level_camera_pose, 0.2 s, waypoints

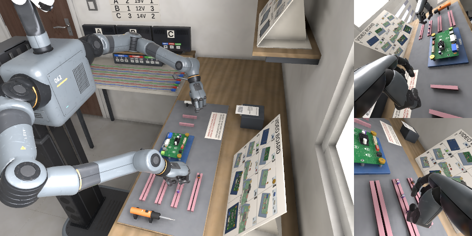R -45 793 614, 0 100 0, 91 0 41, 7, tips 17 30 107, 25 63 109, 6 43 74, -13 40 67. L 50 740 1024, 0 100 0, -32 0 95, 16, tips 17 -23 108, 26 -69 109, 6 -44 75, -13 -40 66. Base. Camera 1653, -4 61 79, 100 6 0
R489698404500600500591500541007t500500500i500500500m500500500r500500500 L513685506500600500468500595016t500500500i500500500m500500500r500500500 B500500500

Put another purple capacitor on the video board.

R488702399500600501590500545007 Lt500499500m500500499
